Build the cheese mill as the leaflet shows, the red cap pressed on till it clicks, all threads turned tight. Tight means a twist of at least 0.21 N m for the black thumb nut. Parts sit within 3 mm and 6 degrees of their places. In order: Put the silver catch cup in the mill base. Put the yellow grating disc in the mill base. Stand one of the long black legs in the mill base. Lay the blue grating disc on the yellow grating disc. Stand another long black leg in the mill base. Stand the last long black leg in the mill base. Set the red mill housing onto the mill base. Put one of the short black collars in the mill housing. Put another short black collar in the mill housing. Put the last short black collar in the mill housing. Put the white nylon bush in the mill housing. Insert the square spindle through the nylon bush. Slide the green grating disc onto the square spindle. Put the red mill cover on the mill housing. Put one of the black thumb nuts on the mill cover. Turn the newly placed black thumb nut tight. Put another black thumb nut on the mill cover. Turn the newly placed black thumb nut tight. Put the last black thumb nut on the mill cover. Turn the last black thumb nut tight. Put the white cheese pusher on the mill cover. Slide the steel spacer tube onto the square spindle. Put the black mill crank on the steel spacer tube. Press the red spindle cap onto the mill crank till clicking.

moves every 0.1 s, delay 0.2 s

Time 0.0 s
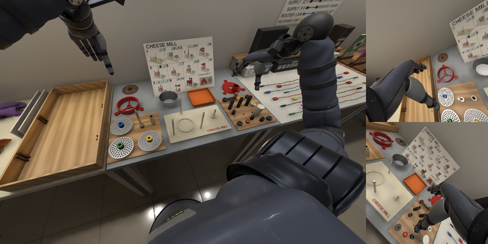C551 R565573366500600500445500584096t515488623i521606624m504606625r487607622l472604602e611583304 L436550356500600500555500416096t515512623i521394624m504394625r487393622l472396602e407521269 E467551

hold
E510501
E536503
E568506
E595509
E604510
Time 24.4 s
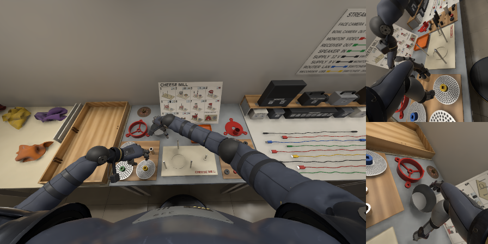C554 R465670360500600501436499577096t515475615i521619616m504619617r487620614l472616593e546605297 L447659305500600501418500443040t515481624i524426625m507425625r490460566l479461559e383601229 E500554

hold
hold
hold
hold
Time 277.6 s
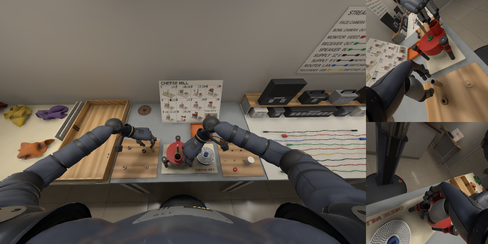C554 R513656307499600501437501422032t515523625i524570626m507570626r490540566l479539559e591602290 L451663330500600500402500481029t515476624i524431625m507431625r490460566l479461560e386598263 E500554

R499499500499455500500t500501500i500498500m500499500
R499498500500469500500t500505499i499497499m500497499r500500499l500500499e478489517
R500499500500494499500t501511497i499494498m499495498r500500497l500500497e496489510
R500500500500518500500l501500497
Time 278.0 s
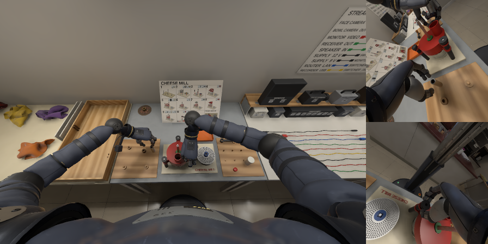C554 R513656308499600500503500400026t515526624i524567626m507568626r490540566l479539559e578598300 L451663330500600500402500481029t515476624i524431625m507431625r490460566l479461560e386598263 E500554

R500500500499538501500r500500497
R500499499499550501500t501510497i499493498m500494498r500500497l501501498
R500499499500554500500t501509498l500500498
R500500499500555500500t501510498r500500497l500500498
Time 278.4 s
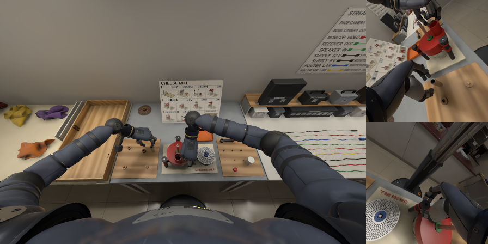C554 R513656308499600500460500408022t515529624i524566625m506566625r490540562l479540556e587600295 L451663330500600500402500481029t515476624i524431625m507431625r490460566l479461560e385598263 E500554

R500500500500555501500t502512497m500494498r500500497l500500498
R500500500500555501500t502514496i499493498m500493498l500501498e532510458
R500500500500556501500t502515496i499492498r500501498l500501498
R500500500500556501500r500501498l500501498
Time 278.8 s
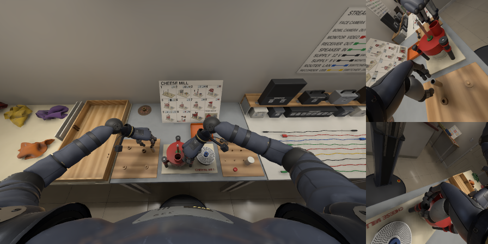C554 R513656308500600500409500458022t515529624i524565625m506566625r490540559l479540554e603604279 L451663330500600500402500481029t515476624i524431625m507431625r490460566l479461560e386598263 E500554

R500500500500555500500m500492497e504520454
R499500500500555500500
R499500500500555500500i498491498r499501499l500501499
R499500500500556500500
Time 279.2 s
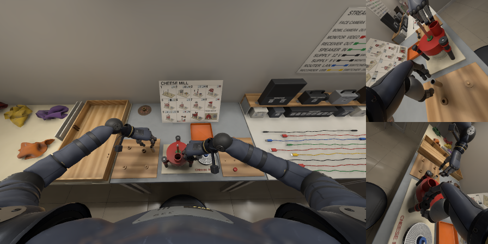C554 R513656308500600500408500539021t515529624i524565625m506566625r491541557l478541552e605612260 L451663330500600500402500481029t515476624i524431625m507431625r490460566l479461560e385598263 E500554

R500500500500556500500
R500500500500554500500t501511497i499494498m500495498r500501500
R500500500500545499500t500504499i500498499m500498499r501500500
R500500500499533499500t500499500i500501500m500501500
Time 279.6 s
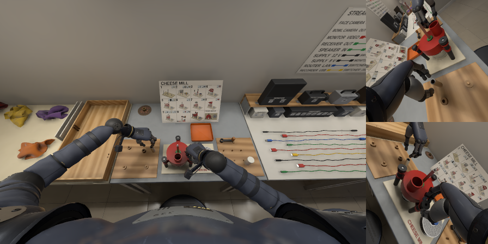C554 R513656308498600500466499594022t515528624i524565625m507566625r490542556l478542551e585626239 L451663330500600500402500481029t515476624i524431625m507431625r490460566l479461560e386598264 E500554

R500500500499517499500i500501500m500501500r500499500
R500500500500505499500
hold
hold
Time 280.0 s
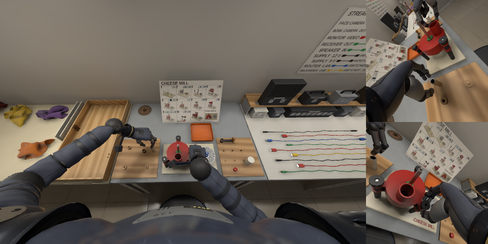C554 R513656308499600500506500600025t514526624i524566625m507567625r491541556l478542551e573629233 L451663330500600500402500481029t515476624i524431625m507431625r490460566l479461560e386598263 E500554

R500500500500488499500t500498500i500503500m500503500
R500500500500475500500e533494515
R501500500500461500500t500497500m500502500
R501500500500450500500t500499500i500502500r500499502l500499502
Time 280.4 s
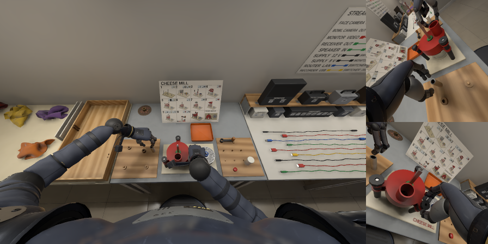C554 R513656308500600501494499600027t515525624i524568625m507569625r490541556l478542551e580628236 L451663330500600500402500481029t515476624i524431625m507431625r490460566l479461560e386598264 E500554

R501500500500445500500t500499500r500499503
R501500500500444501500r500500507l501498506
R501500500499444501500i499500500r500500506l500499503
R501500501499445500500m500501500r500500504l501497504
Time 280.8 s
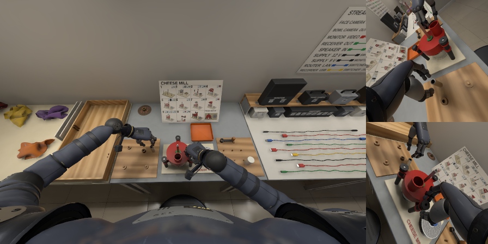C554 R512656307501600501428500570031t515524624i524570625m507570625r490540559l478541553e601616255 L451663330500600500402500481029t515476624i524431625m507431625r490460566l479461560e385598263 E500554

R500499501500445501500r500500502l501499503
R500499501499444501500r500500502l501499503
R500499500499444501500e479488542
R499499499499444501500r500500502l500500501
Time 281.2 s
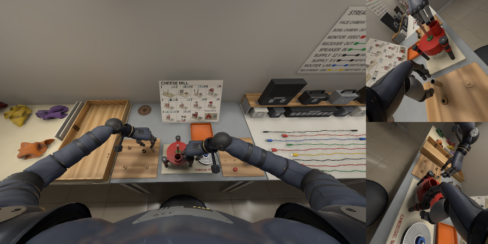C554 R513656308500600501400501494031t515524624i523570625m507570625r490540564l479539558e606603277 L451663330500600500402500481029t515476624i524431625m507431625r490460566l479461560e386598263 E500554

R498499500500444500500
R498499500500444500500t500503500i500497500m500497500
R499499500499444499500t501504500i500498500m500498500r500500499
R500499500499445499500t500502500i500497500m500498500r499500500
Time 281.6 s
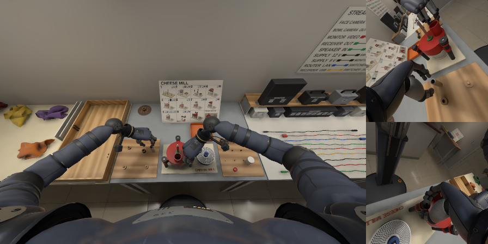C554 R513656308499600502437501422032t515524624i523570625m507571625r490540566l479539559e592600292 L451663330500600500402500481029t515476624i524431625m507431625r490460566l479461560e386598263 E500554

R500499500500455499500t500499500i500499500
R500499499500470499500t500504499i500497499m500497499r500500499
R500500499500494500500t501511497i500494498m499494498r500500497l500501498
R500500500500518500500t501516496i499492498m499492498l501500497
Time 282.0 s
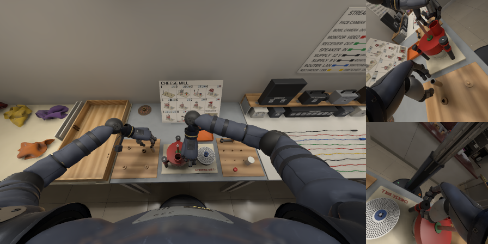C554 R513656308499600501504501400027t515526624i523568625m507569625r490540566l479539559e578596301 L451663330500600500402500481029t515476624i524431625m507431625r490460566l479461560e386598263 E500554

R501500500499538500500t501512497i499494498m499495498r500500497l501500497
R501500500499550500500i499494499m500494498r500500497l501501498e536508477
R500500499500554500500t501512497l501500498
R500500500500555501500t502513497i499493499m500493498r500500497l500500498
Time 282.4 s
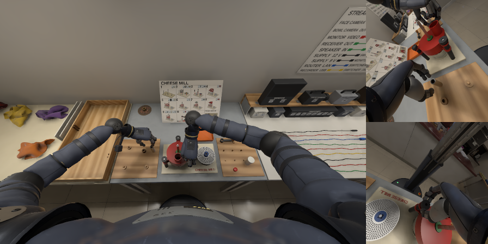C554 R513656308500600500470500405022t515529623i523565625m506567624r490540563l479539556e587599295 L451663330500600500402500481029t515476624i524431625m507431625r490460566l479461560e386598263 E500554

R500500500500556501500t502514496i499493498l500500498
R500500500500556500500t502515496i499492498m500492498r500501497l500500498
R500500500500554500500t501514496l500501498
R500500500500553501500
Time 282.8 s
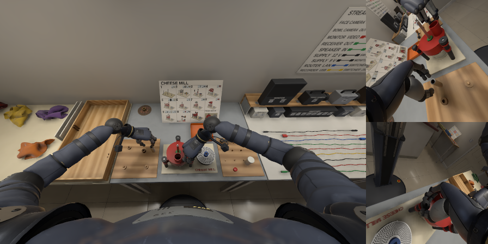C554 R513656308500600500409500458021t515529624i524565625m506567625r490540560l479540554e603602280 L451663330500600500402500481029t515476624i524431625m507431625r490460566l479461560e385598263 E500554

R500501500500553501500r500501498l500501499
R500501500500553500500e493527453
R500500500500554500500
R500500501500555500500r500501499l500501499
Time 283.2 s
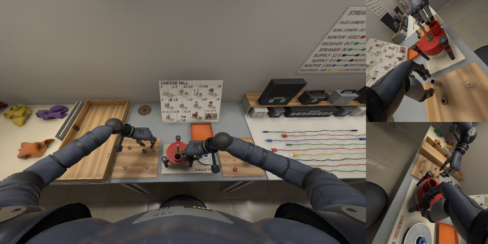C554 R513656307499600500407499536021t515529624i524565625m507566625r490541557l478541552e606610262 L451663330500600500402500481029t515476624i524431625m507431625r490460566l479461560e386598263 E500554

R500501501500556499500
R500501501500555499500t501512497i499494498m499493498
R501500501500547499500t500505499i499497499m500497499
R501500501500534499500t499500500i500501500m500501500r500499500l500499501
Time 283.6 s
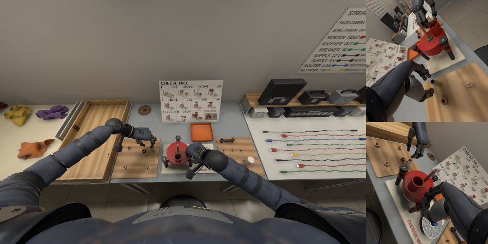C554 R513656308498600500463499593021t515529624i524565625m507566625r490542556l478542551e587625241 L451663330500600500402500481029t515476624i524431625m507431625r490460566l479461560e386598264 E500554

R501501501500511499500t500499500i500502500m500502500
R501501500500486499500t500498500i500504500m500504500
R501501500500465499500e543487524
R501501500500451499500m500502500
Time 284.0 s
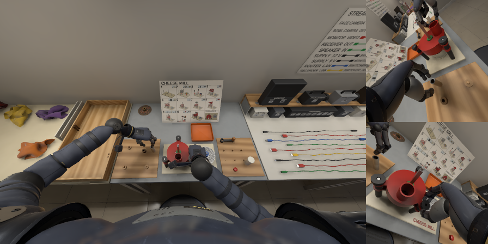C554 R513656308499600501496499600025t515526624i524566625m507568625r490541556l478541552e581627237 L451663330500600500402500481029t515476624i524431625m507431625r490460566l479461560e386598264 E500554

R501500500500445500500t500499499
R500499500500444501500t500499500i500501500r500500502l501500501
R500499500499445500500r500500504l500500503
R500500500499446500500r500499504
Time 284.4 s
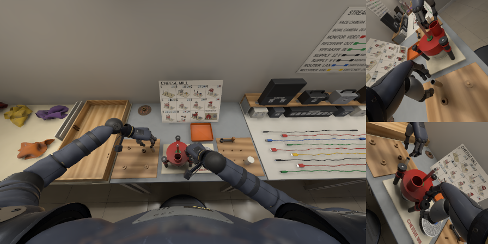C554 R513656308500600501431499573029t515525624i524569625m507570625r490541556l478541552e602615255 L451663330500600500402500481029t515476624i524431625m507431625r490460566l479461560e385598263 E500554

R500500500499447501500t500499500r500499506l500499502
R501499501499447501500l501498503
R500499501500446501500r500500504l501498503e483486540
R499499500499444501500l501499503
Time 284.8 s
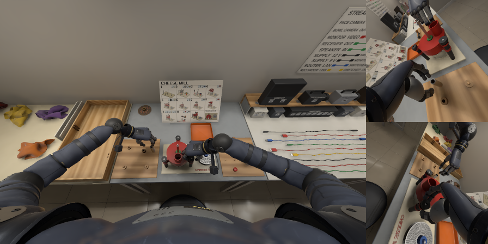C554 R513656308501600501400501502031t515524624i524570625m507570625r491540562l478540555e607602276 L451663330500600500402500481029t515476624i524431625m507431625r490460566l479461560e386598263 E500554

R499499499499443500500r500500502
R499499500500444500500m500499500l500501502
R499499500499444500500t500502500
R499499499499443500500t500507499i499497500m500496499r499501499l500501500
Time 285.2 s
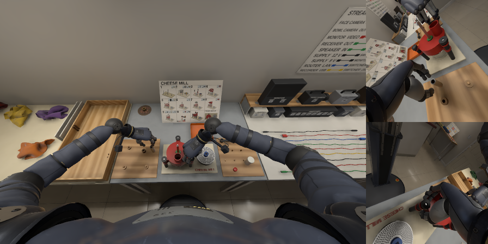C554 R513656308500600501431501428031t515524624i524570625m507570625r491540566l479538558e594599292 L451663330500600500402500481029t515476624i524431625m507431625r490460566l479461560e386598263 E500554

R499499499500451499500t500503500i500497500m500496500r499500500l500500501
R500499500500463499500t500503500i500496500m500496500
R501499500499484499500t500501500i500499500m500499500
R501499500499508500500t500506499i499498500m500498499r500501498l500500498
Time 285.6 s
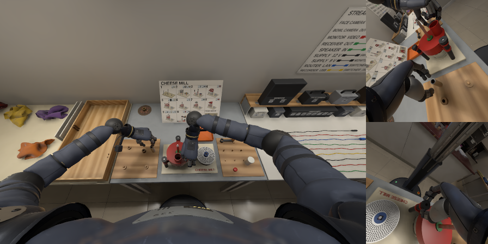C554 R513656308499600501499501400025t515527624i524568625m506567625r490540566l479539559e579596302 L451663330500600500402500481029t515476624i524431625m507431625r490460566l479461560e386598263 E500554

R501500500500530500500t501511497i499496499m500495498r500500497l501500497
R501500499500546500500t501512497i499495499m499494498e534507480
R501500499500554501500t501510498i500495499m499493498r500500497l501501497
R500500500500555501500t502511497i500494498m499492497r500500497
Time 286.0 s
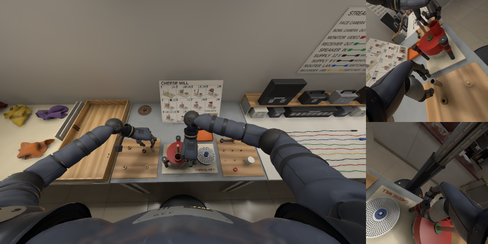C554 R513656308500600501478501403023t515529624i523566625m507568625r490540564l479539558e586598297 L451663330500600500402500481029t515476624i524431625m507431625r490460566l479461560e386598263 E500554

R500500500500555501500t502512497i499493498m500491497l501500498
R500500500500556501500t502514496r500501497l500500498
R500500500500555501500l500500498
R501500500500554501500t501514496r500501497l500500498
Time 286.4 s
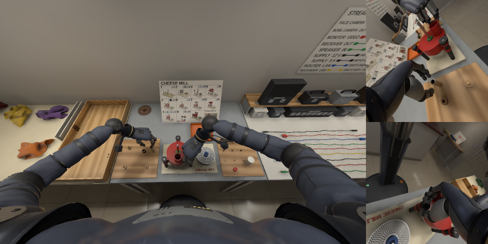C554 R513656308500600500413500451021t515530624i524566625m506567625r490540561l479540555e603601283 L451663330500600500402500481029t515476624i524431625m507431625r490460566l479461560e386598264 E500554

R500500500500553501500i499493498r500501497l500501498
R500500500500553500500
R500500501500553500500
R500500501500554500500r500501499l500501499
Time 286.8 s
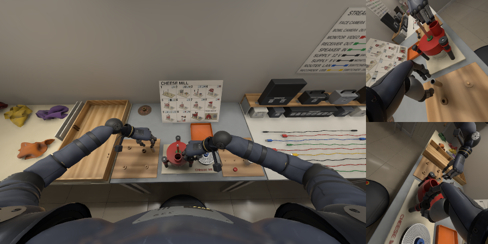C554 R513656307500600500404500529021t516530624i524566625m506567625r490541557l478541552e608607266 L451663330500600500402500481029t515476624i524431625m507431625r490460566l479461560e386598263 E500554

R500500501500556500500
R500500501500556500500
R501500501500551499500t500508498i499496499m500495498
R501500501500540499500t500501500i500499500m500499500
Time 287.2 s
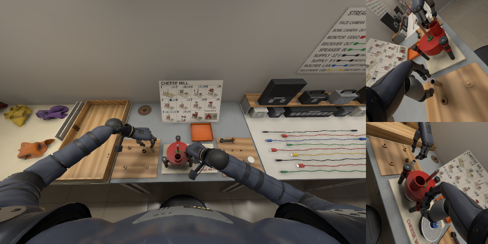C554 R513656307498600499455500590021t516530624i524566625m506567625r490542556l478542551e592623246 L451663330500600500402500481029t515476624i524431625m507431625r490460566l479461560e386598264 E500554

R501500501501526499500t500499500i500501500m500501500
R501500501501512499500
R501500500500503499500
hold
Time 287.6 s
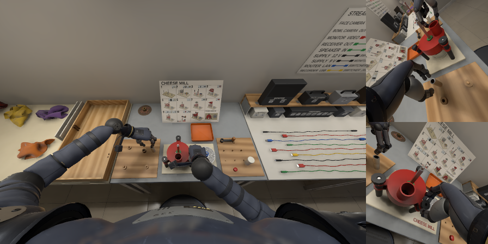C554 R513656308499600501506499600025t516527624i524567625m506567625r490542556l478542551e578628238 L451663330500600500402500481029t515476624i524431625m507431625r490460566l479461560e386598263 E500554

Rt500502500
R500500500500494500500t499499500i500502500m500503500
R500500501500483500500t499499499i500503500
R501500501500470500500m500502500
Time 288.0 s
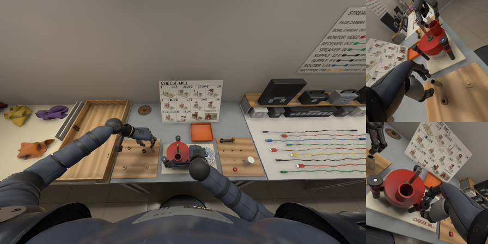C554 R513656307499600500505500600026t516527624i524567625m506568625r490542556l478542551e578628238 L451663330500600500402500481029t515476624i524431625m507431625r490460566l479461560e386598263 E500554

R501500500500457500500i499500500
R501500500500447500500i500499500e558469540
R501500500500444500500
R501500500500445501500t500499501r500499504l500500502
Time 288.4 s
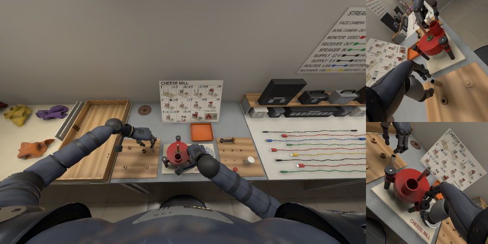C554 R513656308500600500455500590029t516526623i523570625m506570625r490542556l478542551e597620250 L451663330500600500402500481029t515476624i524431625m507431625r490460566l479461560e386598264 E500554

R500499500499446501500l500500503
R500499501499447501500i500501500l501498504
R500499501500447501500t500499500r500500502l500499503
R500499501500447501500r500500502e487484540
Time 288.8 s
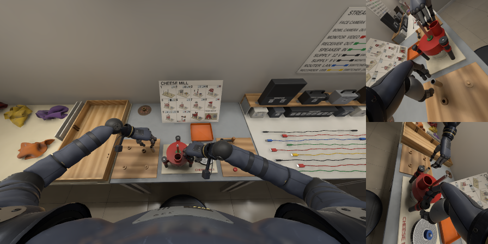C554 R513657307501600501404501528030t515525624i524569625m506570625r490541560l478542553e609604271 L451663330500600500402500481029t515476624i524431625m507431625r490460566l479461560e385598263 E500554

R500499500499445501500l500500502
R499499499499444500500m500501500r500500502
R499499500499444500500r500500502
R499499500499444500500r500499504l501499503
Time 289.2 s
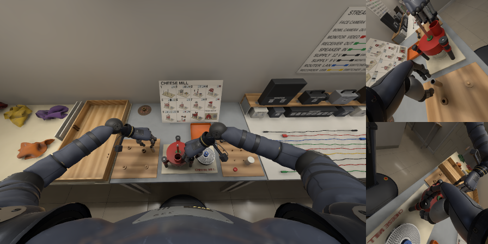C554 R513656308500600501413500450031t515524624i524570625m506570625r490541562l478540556e600598288 L451663330500600500402500481029t515476624i524431625m507431625r490460566l479461560e385598263 E500554

R499499500500444500500t500505499i499498499m500497499r500499503l501499502
R499499500500448499500t500510498i499495499m500495498r500500499l501500499
R500500500500458499500t500503500i500496500m500496500r500500501l500500501
R500500500500475499500t500497501m500501501
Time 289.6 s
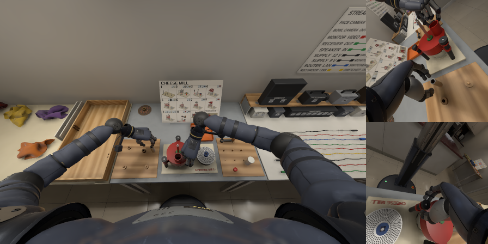C554 R513656308498600501478500402028t515526624i523569625m506569625r490540565l479539559e583595301 L451663330500600500402500481029t515476624i524431625m507431625r490460566l479461560e386598263 E500554

R500500499500500499500t499500500i500502500m500499500
R501500499500522500500t500508498i499499499m500497498r500500498l500500498
R501500499500540500500t501515496i499496499m500493498r500500497l501500497e530506484
R501500500500551500500t502515496i499493499m500492498
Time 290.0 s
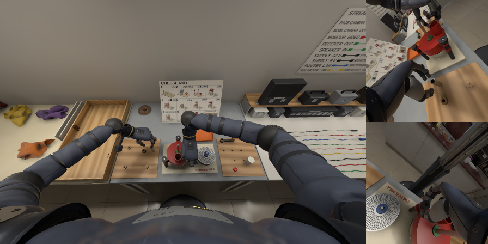C554 R513656308500600501499501400026t515527624i524568625m506568625r490540566l478539560e582595301 L451663330500600500402500481029t515476624i524431625m507431625r490460566l479461560e386598263 E500554

R501500500499555501500r500500497l501501498
R501500500500556501500r500500497l501500498
R500500500500556500500m499491497l500500498
R500500500500556501500r500500497l500500498
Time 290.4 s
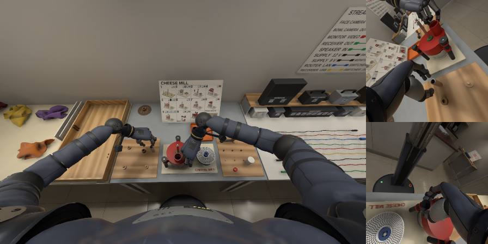C554 R513656308500600500431500427022t515530623i523567625m507568625r490540562l479540556e598598290 L451663330500600500402500481029t515476624i524431625m507431625r490460566l479461560e385598263 E500554

R500500500500555501500
R500500500500553501500r500501497l500501498e514519454
R500500500500553500500
R500500501500553500500
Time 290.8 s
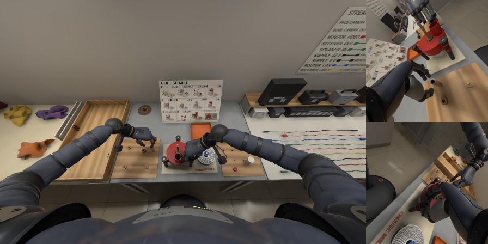C554 R513656308500600500400500501022t516530623i523567625m506567625r490540559l479540554e608603273 L451663330500600500402500481029t515476624i524431625m507431625r490460566l479461560e385598263 E500554

R500500501501554500500t499513496m500492497r499501498l500501498e477535449
R500500501501555500500
R501500501500556500500
R501500502500555499500t499510497i500495498m500495498r500501500
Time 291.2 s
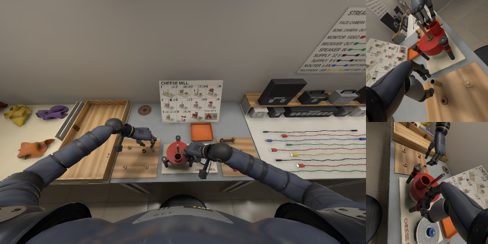C554 R513657307499600500431499573022t516530623i523567625m506567625r490541557l478541552e599618251 L451663330500600500402500481029t515476624i524431625m507431625r490460566l479461560e386598264 E500554

R501500502500545498500t500503499i500498499m500498499r500500501
R501500501500530499500t500499500i500501500m500501500l500500501
R502500501501505499500t500498500i499503500m500502500e495502500
R502500501501481499500m500502500
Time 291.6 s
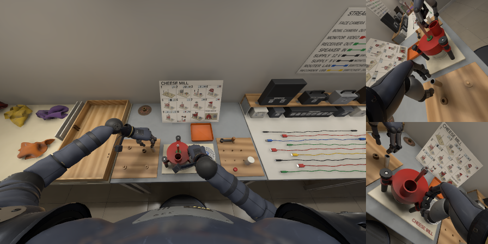C554 R513657308498600500501500600024t516528624i524567625m506567625r490542557l478542551e579628237 L451663330500600500402500481029t515476624i524431625m507431625r490460566l479461560e386598264 E500554

R502500501500462499500i500502500
R500500500500449500500i500500501
R499500500500444501500e557464546
R500500500500444501500t500501500i500499500
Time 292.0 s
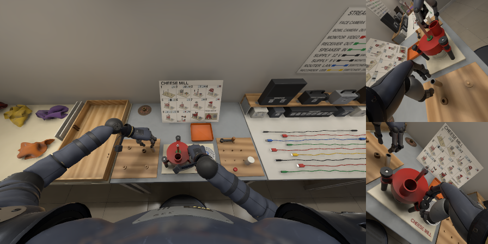C554 R513656308500600500464500593028t516526624i523569625m506569625r490542557l478542552e594622247 L451663330500600500402500481029t515476624i524431625m507431625r490460566l479461560e385598264 E500554

R501499500500445501500t500498501i500501500r500500502l501498503
R501499500500446501500t500498500
R501499500500446501500m500501500e505472547
R500499500499446501500r500500502l500500502
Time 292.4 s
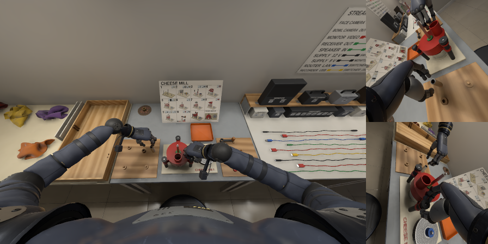C554 R513657307501600501407500536028t516526624i523569625m506569625r490541558l478540553e608606268 L451663330500600500402500481029t515476624i524431625m507431625r490460566l479461560e386598263 E500554

R499499500499446501500l500500502
R499499500499444500500i500499500r500500502
R499499500500444500500t499500501
R499499500500444500500i501497500m500499501r500499505l501499503
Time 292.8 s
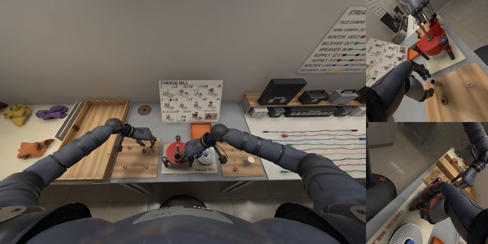C554 R513657308500600501409500458030t516525624i523570625m506570625r490541561l478540556e601599286 L451663330500600500402500481029t515476624i524431625m507431625r490460566l479461560e385598263 E500554

R500499500499444500500t499501500i500498499m500499500
R500499500499445500500t500508498i500495499m500496499r500499502l501500501
R499499500500454499500t500501500i500498500m500498500r500500501l500500501
R499499500501466499500t500501500i500501500m500499500
